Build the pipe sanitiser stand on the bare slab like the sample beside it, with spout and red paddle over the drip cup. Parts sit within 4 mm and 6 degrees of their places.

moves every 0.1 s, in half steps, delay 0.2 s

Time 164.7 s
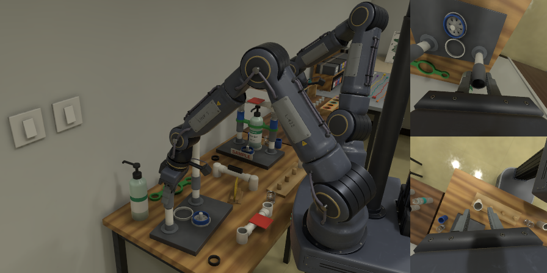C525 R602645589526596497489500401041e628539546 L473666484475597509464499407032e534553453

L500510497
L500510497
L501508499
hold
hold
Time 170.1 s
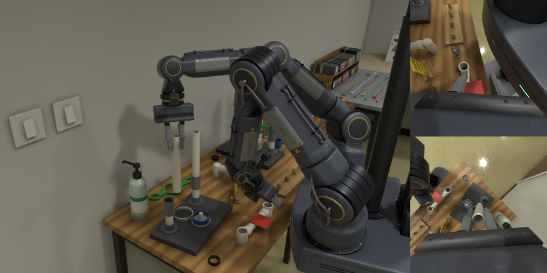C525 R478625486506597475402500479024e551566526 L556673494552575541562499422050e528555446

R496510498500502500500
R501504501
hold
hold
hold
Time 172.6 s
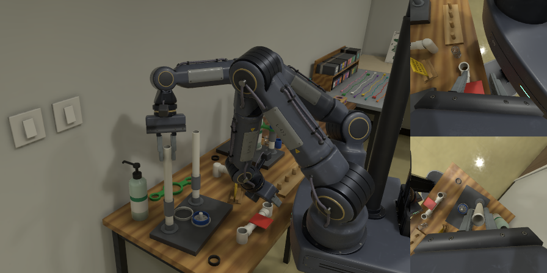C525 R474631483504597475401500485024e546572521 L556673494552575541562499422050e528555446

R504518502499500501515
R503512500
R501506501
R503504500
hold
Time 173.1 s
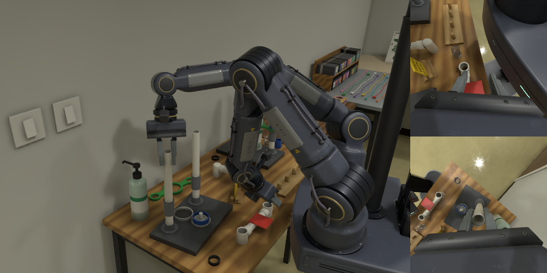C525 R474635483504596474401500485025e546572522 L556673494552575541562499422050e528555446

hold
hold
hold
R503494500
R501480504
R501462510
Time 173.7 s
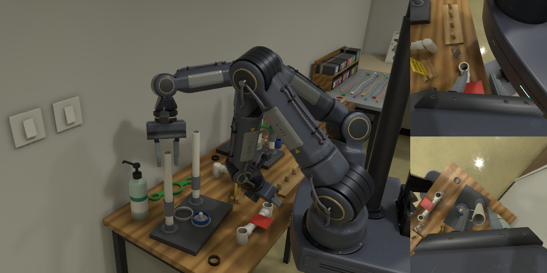C525 R474636483504596474401500485039e546572522 L556673494552575541562499422050e528555446

R499446514
R500440518500502500540
R498464528503502500540
R496496541504502502540
R492534566506502500540
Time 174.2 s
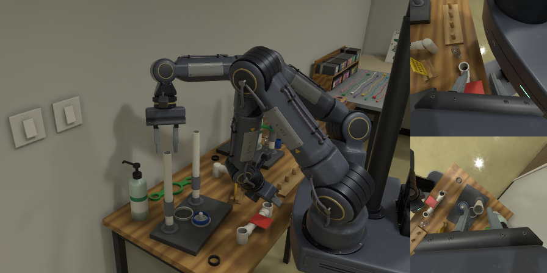C525 R473626486504596474401500485039e547571522 L556673494552575541562499422050e528555446

R488556589507502502540
R489576604508504500533
R487582608510504502500
R490584603510504502500
R493588603513504502500
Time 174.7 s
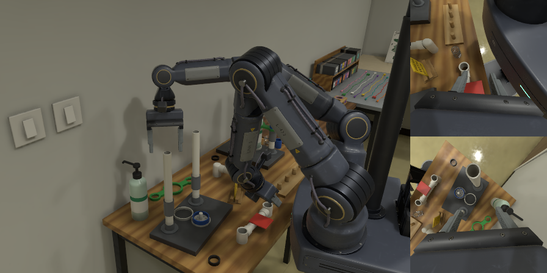C525 R471635504502598479401500487079e547573529 L556673494552575541562499422050e528555446

R502594595513504502500
R510600585513506502500
R512610583513506502500e492536536
R511610579514506501500e488544532
R509606573513504502500
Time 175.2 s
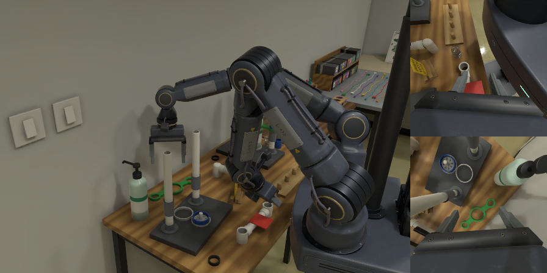C525 R470662531500599490400500492094e545579539 L556673494552575541562499422050e528555446

R508602568513504502500
R504578550 L501500499
R503552530506502500500
R502522511
hold
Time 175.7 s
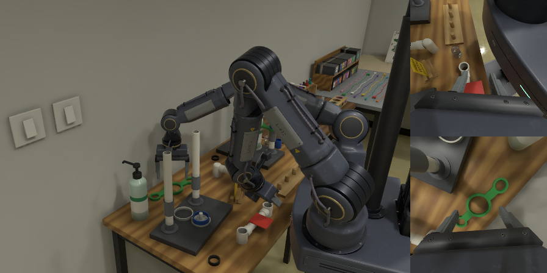C525 R471687548500600499400500495094e542591546 L556673494552575541562499422050e528555446

R503498500
hold
hold
hold
R500498497
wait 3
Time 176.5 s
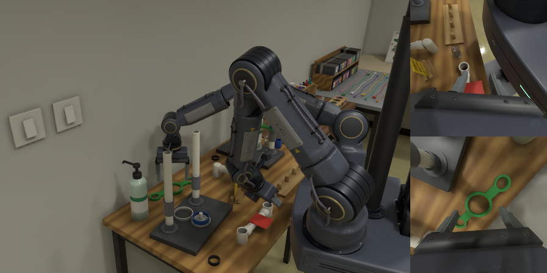C525 R471688548500600500400500495094e541593546 L556673494552575541562499422050e528555446

R501516499
R503536497
R504548499
R503542500500500500471
R503530500
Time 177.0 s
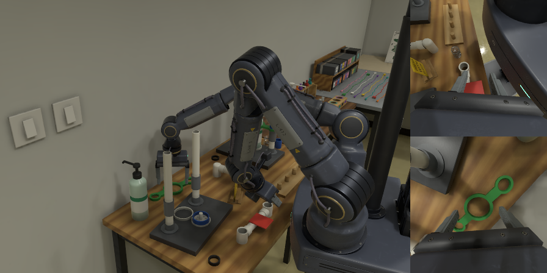C525 R471692548500600500400500495094e540595545 L556673494552575541562499422050e528555446

R503514500
hold
hold
hold
hold
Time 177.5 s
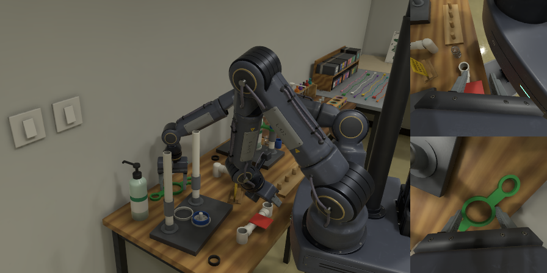C525 R472699548500600500400500495077e539600545 L556673494552575541562499422050e528555446

R501480499
R501456499
R500422497
R502396496
R502376493
R503370489500498500500
R504370483500496500500
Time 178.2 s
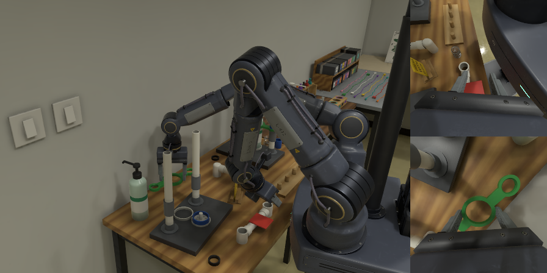C525 R471685548499600500400499495077e542591545 L556673494552575541562499422050e528555446

R503370476500494500500
R506372468501494499500
R509376459500492497500e518464481
R510380448499490499500
R512384436500486500500
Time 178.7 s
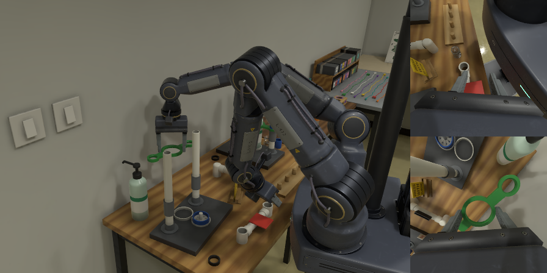C525 R472652543499600500400499491077e549574541 L556673494552575541562499422050e528555446

R520398423500484500500
R528406411500482500500
R535426401500480500500
R540450392500478500500
R540480397500480500500
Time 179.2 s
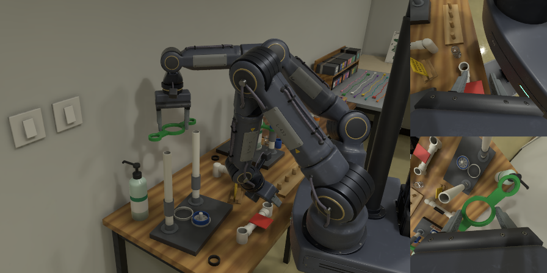C525 R476625526500600500402500479077e554564534 L556673494552575541562499422050e528555446

R532502415500484500500
R521518446500490500500
R510522478500494500500
R504516496
hold
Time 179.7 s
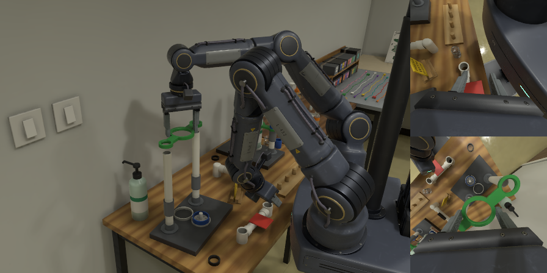C525 R484620503500600501407500465077e559558525 L556673494552575541562499422050e528555446

hold
hold
R501500501
R503506500
R503510500
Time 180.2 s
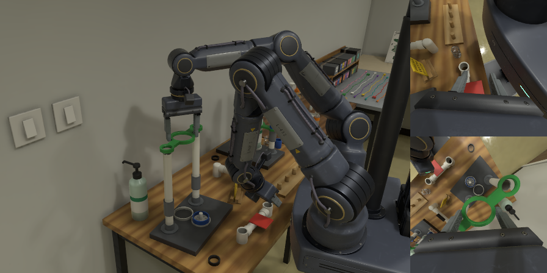C525 R484622503500600500407500463077e559558526 L556673494552575541562499422050e528555446

R503510500
R501506501
R503506500
R503506500
R503508500
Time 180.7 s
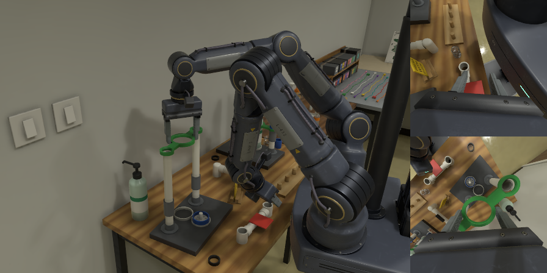C525 R484625503500600500407500463077e559558526 L556673494552575541562499422050e528555446

R503506500
hold
hold
hold
R503518500
R503540500
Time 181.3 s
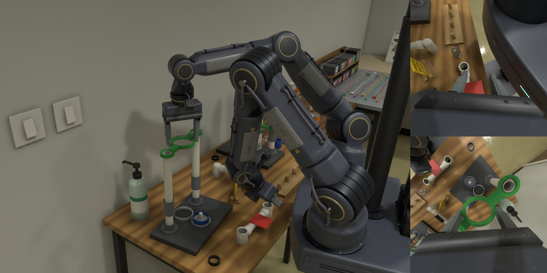C525 R484626503500600500407500464077e558558526 L556673494552575541562499422050e528555446

R501568501
R500584500
R503592500
R504592499e474530507
R503592500
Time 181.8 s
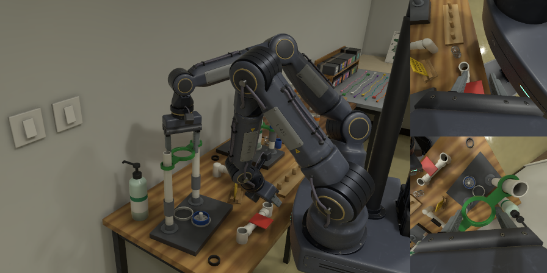C525 R484639503500600500407500464077e556561526 L556673494552575541562499422050e528555446

R501590499
R501572499
R503552500500500500515
R503530500
R503512500
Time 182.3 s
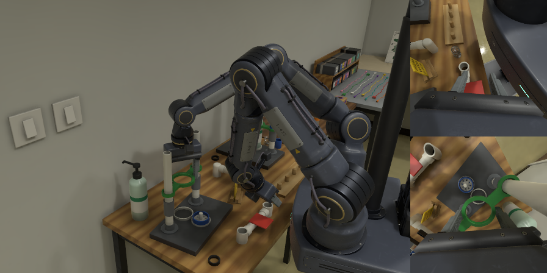C525 R484662503500600500407500463077e550568527 L556673494552575541562499422050e529555446

hold
R503500500 L503500503
L503504516
L502512536
L499524568
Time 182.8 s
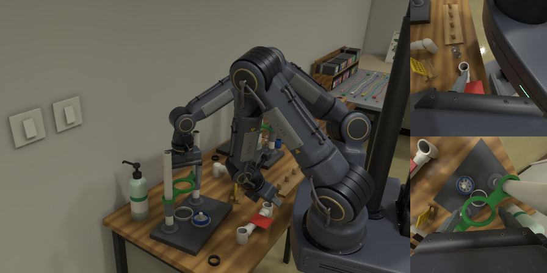C525 R484666503500600500407500463092e549570526 L556673494552575541562499422050e528555446

R501496501 L499534598
R501480501 L502538611503498500500
R503458500 L506538605e501550579
R503428497 L508534578e504542564
R503406497 L512526549e502532541
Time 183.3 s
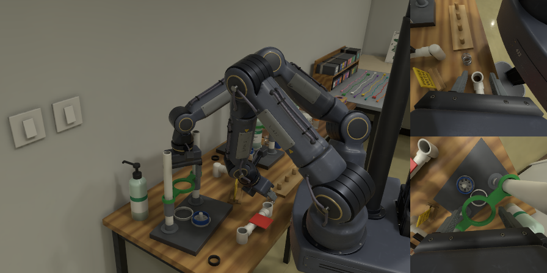C525 R484666503500600500407500463092e549569527 L556679510553574541562499422050e526563460

R501394499 L507514520
R501394499
R501394499
R501396499500500500460 L501500499
R501400499500500500460
